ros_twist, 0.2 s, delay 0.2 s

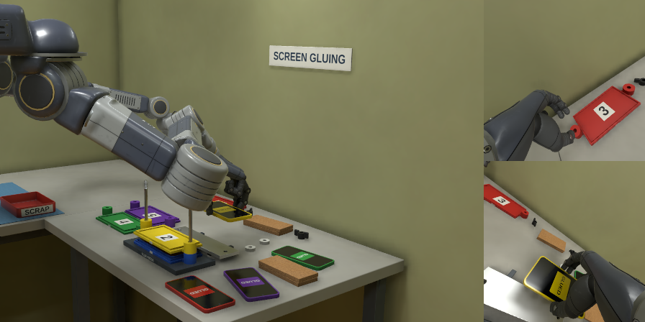R 509 -154 103, 1 -1 -100, 100 -5 1, 64, tips 15 6 124, 24 84 125, 6 84 125, -10 43 56, -22 42 51. L 709 254 84, -2 -21 -98, -100 9 0, 31, tips 15 -24 124, 24 -70 125, 7 -70 125, -10 -40 66, -21 -39 60. Base. Camera -307 -1252 500, 61 77 -20, 79 -62 2

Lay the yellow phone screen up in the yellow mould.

right_twist: {linear: {x: -0.174, y: 0.042, z: -0.033}, angular: {x: 0.01, y: 0.03, z: 0.07}}
right_gripper: {position: 0.049}
right_thumb: {thumb_x: 0.000, thumb_y: 0.000, thumb_z: 0.000}
right_index: {index_x: 0.000, index_y: 0.000, index_z: 0.000}
right_middle: {middle_x: 0.000, middle_y: 0.000, middle_z: 0.000}
right_ring: {ring_x: 0.000, ring_y: 0.000, ring_z: 0.000}
right_little: {little_x: 0.000, little_y: 0.000, little_z: 0.000}
left_twist: {linear: {x: 0.000, y: 0.000, z: 0.000}, angular: {x: 0.00, y: 0.00, z: 0.00}}
left_gripper: {position: 0.031}
left_thumb: {thumb_x: 0.000, thumb_y: 0.000, thumb_z: 0.000}
left_index: {index_x: 0.000, index_y: 0.000, index_z: 0.000}
left_middle: {middle_x: 0.000, middle_y: 0.000, middle_z: 0.000}
left_ring: {ring_x: 0.000, ring_y: 0.000, ring_z: 0.000}
left_little: {little_x: 0.000, little_y: 0.000, little_z: 0.000}
cmd_vel: {linear: {x: 0.000, y: 0.000}, angular: {z: 0.00}}
